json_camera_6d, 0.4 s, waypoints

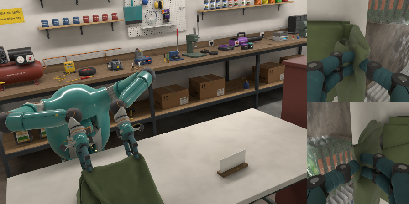R -245 260 1075, 36 86 -37, -25 47 85, 0, tips 0 -6 142, 12 11 145, -12 10 145. L -72 225 1151, 36 86 -36, 26 -46 -85, 3, tips 0 9 144, 12 -11 145, -12 -11 145. Base. Camera 781, -8 -94 -33
{"right": {"position": [-0.245, 0.260, 1.075], "rotation": [-0.898, 0.212, -0.385, -0.252, 0.470, 0.846], "gripper": 0.000, "thumb": [0.000, -0.006, 0.142], "index": [0.012, 0.011, 0.145], "middle": [-0.012, 0.010, 0.145]}, "left": {"position": [-0.072, 0.225, 1.151], "rotation": [0.898, -0.207, 0.388, 0.259, -0.463, -0.847], "gripper": 0.003, "thumb": [0.000, 0.009, 0.144], "index": [0.012, -0.011, 0.145], "middle": [-0.012, -0.011, 0.145]}, "base": [0.000, 0.000, 0.000]}

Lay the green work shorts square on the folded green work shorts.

{"right": {"position": [-0.284, 0.320, 1.201], "rotation": [-0.897, 0.213, -0.387, -0.200, 0.584, 0.787], "gripper": 0.000, "thumb": [0.000, 0.016, 0.128], "index": [0.012, -0.009, 0.136], "middle": [-0.012, -0.010, 0.135]}, "left": {"position": [-0.113, 0.284, 1.278], "rotation": [0.898, -0.212, 0.386, 0.205, -0.575, -0.792], "gripper": 0.000, "thumb": [0.000, -0.016, 0.128], "index": [0.012, 0.008, 0.136], "middle": [-0.012, 0.009, 0.135]}, "base": [0.000, 0.000, 0.000]}
